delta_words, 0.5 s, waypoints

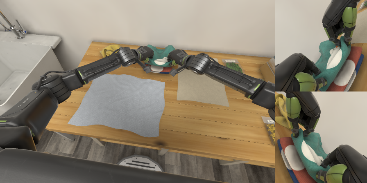R 184 513 526, -3 93 36, -40 -34 85, 0, tips 15 49 124, 15 65 126, 7 45 63, -10 43 56, -22 42 51. L 59 513 546, 15 93 33, -64 35 -68, 0, tips 18 -51 123, 15 -66 125, 6 -46 63, -10 -43 56, -22 -42 51. Base. Head 8 56. Camera 1426, 0 83 56, 100 0 0

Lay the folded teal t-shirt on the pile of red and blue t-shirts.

R down 17 near 10 tipnear 2 ccw 1 open 1t506540475i509457476m500499500r500500500l500500500 L left 2 down 17 near 11 tipnear 2 open 1t504463475i509544476r500500500l501501500 B500500500 E499500
